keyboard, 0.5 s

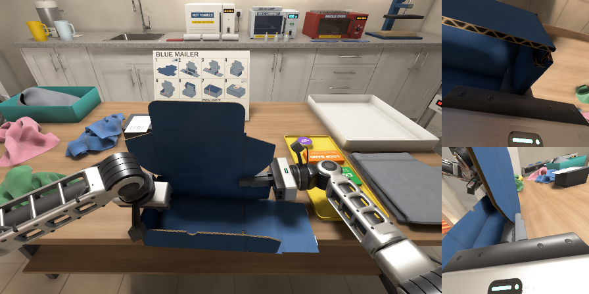R 59 395 391, -99 11 2, 2 0 100, 3. L -166 446 348, 2 92 39, -100 0 5, 10. Base. Camera 1271, 0 59 81, 100 0 0

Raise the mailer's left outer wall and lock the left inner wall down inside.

R> d1 w2 i1 e1 x3 L> x2
